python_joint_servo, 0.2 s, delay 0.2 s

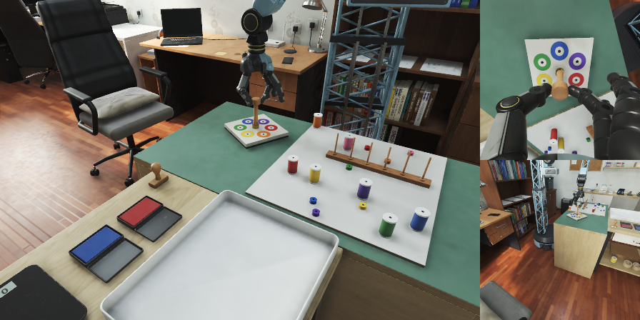R joints 12 66 -39 112 79 36 125, 472 -407 926, 0 0 -100, -62 78 0, 28, tips 0 -27 176, 30 94 176, 0 24 178, -30 95 176. Torso joints 757. Base. Camera 1555 -166 1390, -80 -23 -56, -26 96 -2
arm.servo_j([0.217, 1.150, -0.686, 1.952, 1.372, 0.632, 2.178])
arm.gripper.move(0.028)
arm.move_thumb(0.000, -0.027, 0.176)
arm.move_index(0.030, 0.094, 0.176)
arm.move_middle(0.000, 0.024, 0.178)
arm.move_ring(-0.030, 0.095, 0.176)
torso.move(0.757)
base.move(0.000, 0.000, 0.000)

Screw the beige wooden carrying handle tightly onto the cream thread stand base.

arm.servo_j([0.231, 1.138, -0.669, 1.952, 1.351, 0.617, 2.024])
arm.gripper.move(0.031)
arm.move_thumb(0.000, -0.028, 0.175)
arm.move_index(0.030, 0.095, 0.176)
arm.move_middle(0.000, 0.026, 0.177)
arm.move_ring(-0.030, 0.096, 0.176)
